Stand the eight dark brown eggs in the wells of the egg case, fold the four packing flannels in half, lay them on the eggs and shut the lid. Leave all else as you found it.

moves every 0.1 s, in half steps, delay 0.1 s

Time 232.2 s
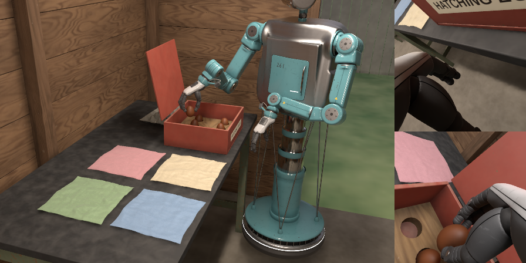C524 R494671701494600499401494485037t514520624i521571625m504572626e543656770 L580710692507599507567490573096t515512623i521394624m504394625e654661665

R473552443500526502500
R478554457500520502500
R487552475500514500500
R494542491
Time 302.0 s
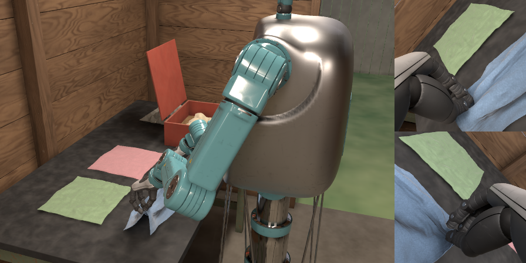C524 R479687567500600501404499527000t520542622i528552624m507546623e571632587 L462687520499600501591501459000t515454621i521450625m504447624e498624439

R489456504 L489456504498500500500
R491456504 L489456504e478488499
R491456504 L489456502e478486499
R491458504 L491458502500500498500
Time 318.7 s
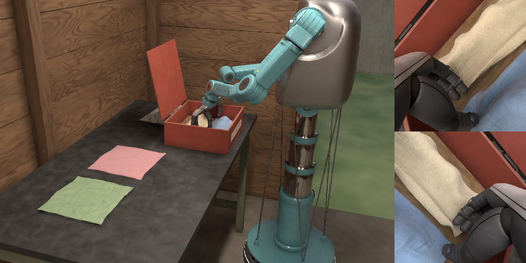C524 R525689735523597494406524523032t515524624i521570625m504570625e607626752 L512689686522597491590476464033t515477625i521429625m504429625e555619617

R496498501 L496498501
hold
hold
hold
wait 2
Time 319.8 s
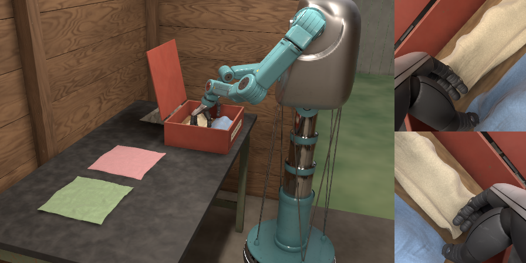C524 R524689735523597494406524523032t515524624i521570625m504570625e606625752 L511689686522597491590476464033t515477625i521429625m504429625e555619618

R504478499502500502500t500488500i500511500m500511500 L502478498502500502500t500511500i500489500m500489500
R509464498501500506500t500486500i500514500m500514500 L504462499503500507500t500514500i500486500m500486500
R511452496502500509500 L509450498502500509500e494494472
R520446494502500511500 L515444495502498511500e495492466
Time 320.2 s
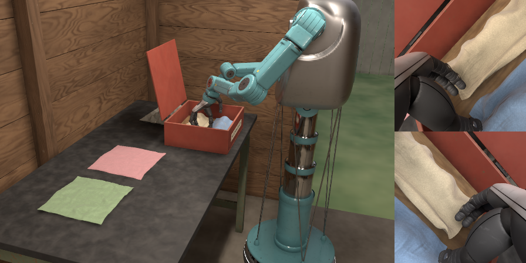C524 R525683735520598495405520523055t515512624i521582626m504582625e608626754 L512683686519598493591480464055t515488625i521418626m504418625e554618615

R524444491502500511500 L522444492504500511500
R531446488504500511500 L529446490504500509500
R536448485504500511500 L533448489504500509500
R536450485502500511500 L533448489504500511500
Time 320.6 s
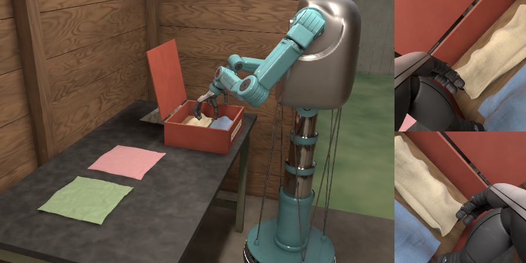C524 R531671733511599497403511523061t515509624i521585625m504585625e615628757 L516671684511599495592488464062t515492625i521415626m504415625e554617608

R536450485502500509500 L533448489504500511500
R536450485502500509500 L533452489504500509500
R531454486502500509500 L531456488502500509500
R522466490503500507500 L522466490503500507500
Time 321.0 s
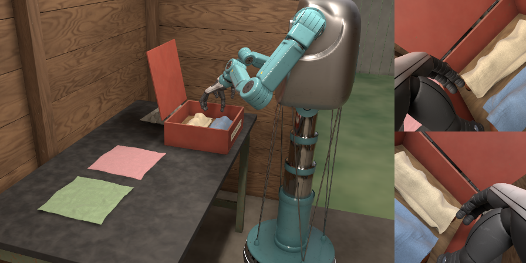C524 R538660730503600499403503524061t515509624i521585625m504585625e622629758 L523660682503600499593497463062t515492625i521415626m504415625e557617602

R516478493501500504500e509498508 L513478495
R507490497 L506490499
hold
hold
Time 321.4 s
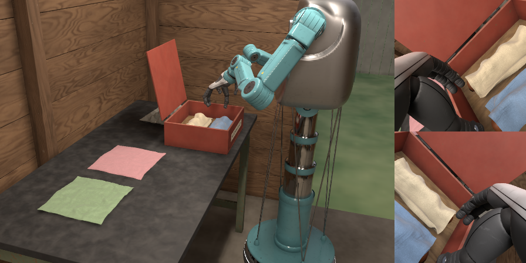C524 R541656728500600500403500524061t515509624i521585625m504585625e625629759 L526656681501600500593499463062t515492625i521415626m504415625e557617599

hold
B500501500
R500500500 L500500500500500502500 B501505500
B502514499
B503524498
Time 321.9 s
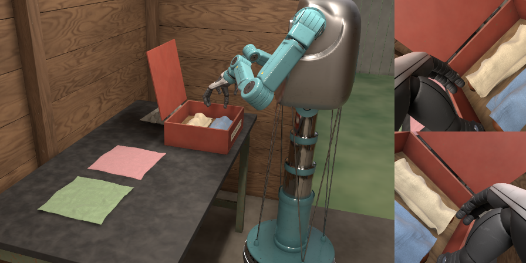C524 R540656727500600499403501524061t515509624i521585625m504585625e624629759 L525656680500600499593500463062t515492625i521415626m504415625e557617599

B505533498
B506542498
B507549497
L498500498 B508555497
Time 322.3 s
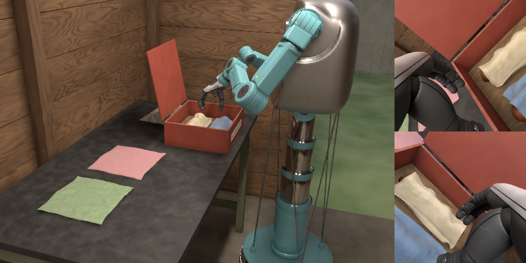C524 R533656713500600499403501524061t515509624i521585625m504585625e618629746 L518656666500600499593500463062t515492625i521415626m504415625e550617587

B509559497
B510563496
B510565496
B510565496
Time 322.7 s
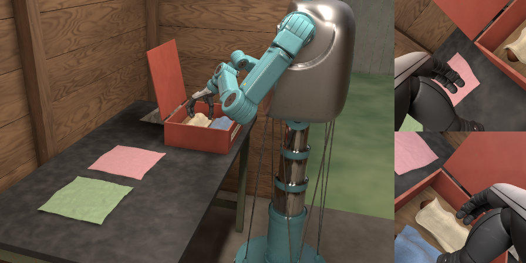C524 R521656690500600499403501526061t515509624i521585625m504585625e607629722 L506656643500600499592500462062t515492625i521415626m504415625e538617564

B509564496
B509562496
B509558496
B508552497
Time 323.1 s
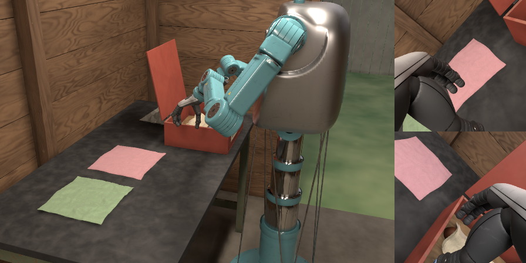C524 R509656665501600500404501527061t515509624i521585625m504585625e595629696 L492656618500600500592500460062t515492625i521415626m504415625e523617539

B507546498
B505539498
B504530498
B503521498
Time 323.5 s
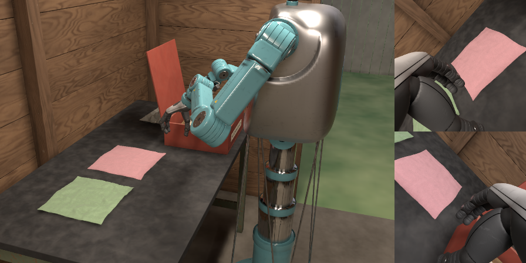C524 R500656648501600500404501527061t515509624i521585625m504585625e585629677 L483656601500600500592500460062t515492625i521415626m504415625e512617520

B502511499
hold
hold
hold
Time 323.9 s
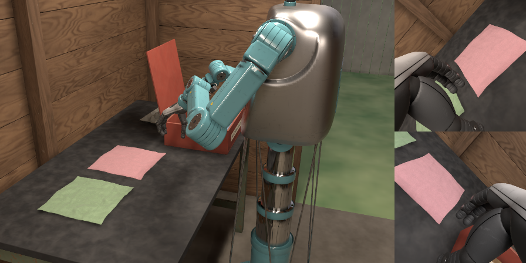C524 R498656645501600500404501528061t515509624i521585625m504585625e583629672 L481656598500600500591500460062t515492625i521415626m504415625e509617515

hold
hold
R489500504t500501500i500498500m500498500 L489500504t500498500i500501500
R476500509 L476500509t500493500i500504500m500502500
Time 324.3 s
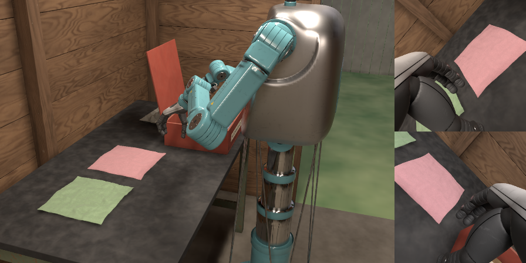C524 R498656645501600500404501528061t515509624i521585625m504585625e583629672 L481656598500600500591500460062t515492625i521415626m504415625e509617515

R454500515 L454500515t500498500i500501500m500501500
R434502521 L435502519t500493500i500504500m500503500
R423502525 L423502525t500502500i500499500m500501500
R419502526 L419502526502500500500
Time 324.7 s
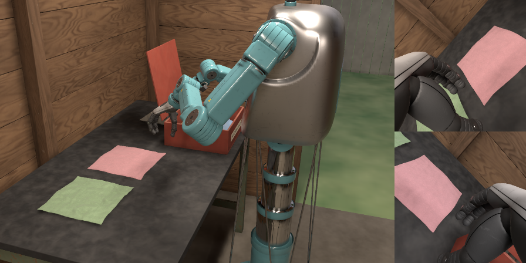C524 R487656648501600500404501528059t515510624i521583625m504583625e576628672 L470656602500600499591500460054t515486625i521418626m504417625e506616519

R419500528 L417500526i500499500
R417500526e436466511 L417500526e471478539
R417500528502498502500e435458517 L419500526502500502500e471476541
R418500530e438458505 L419502526e475476544
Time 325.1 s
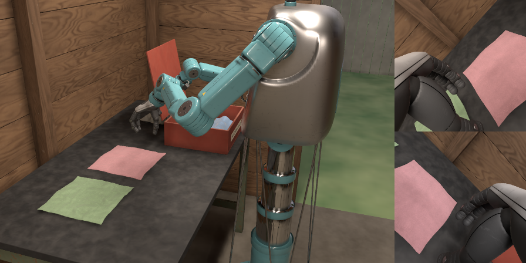C524 R469657654501600500404501527059t515510624i521583625m504583625e562622671 L452657607500600500591500460057t515489625i521417626m504417625e500612527

R423500527 L423502525
R430502522 L430500522
R448502516 L448500516
R467500511 L467500511
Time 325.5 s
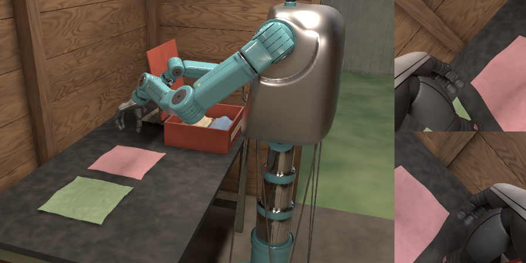C524 R453657659501600500404501527059t515510624i521583625m504583625e548613670 L436657612500600500591500459057t515489625i521417626m504417625e495607537

R485498505 L485500505
hold
R500500500
hold
hold
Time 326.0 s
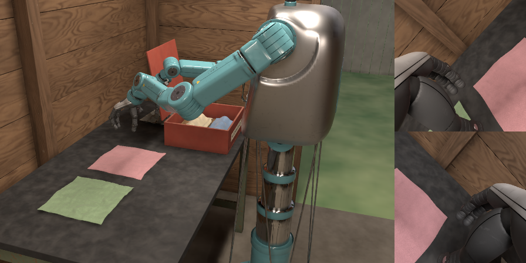C524 R450657660500600500404500527059t515510624i521583625m504583625e545610669 L433657613499600500591501460057t515489625i521417626m504417625e494605541

hold
R500500502 L500500502
hold
R500500502 L500500502
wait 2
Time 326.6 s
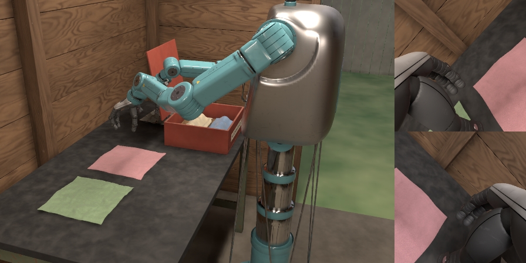C524 R450657661500600500404500527059t515510624i521583625m504583625e545610669 L433657614499600500591501460057t515489625i521417626m504417625e494605541

R500502500
R500508500e502510498 L502508500e504512503
R500520500e502526492 L502520500e509532506
R500534500e502544490 L500534500e512550509
R500544500e502552488 L500546502e512560509
